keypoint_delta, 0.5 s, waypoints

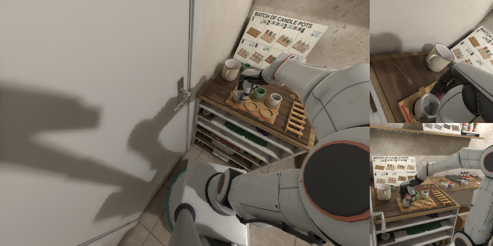R 309 506 489, 0 100 1, 8 -1 100, 32, tips 22 31 176, 21 104 178, 9 64 89, -15 60 79, -31 59 72. Camera 578, 0 86 51, 100 0 0

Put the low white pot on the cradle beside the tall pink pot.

R499516500502500515500500486t500513498i501488498m500500500r500500500l501500500
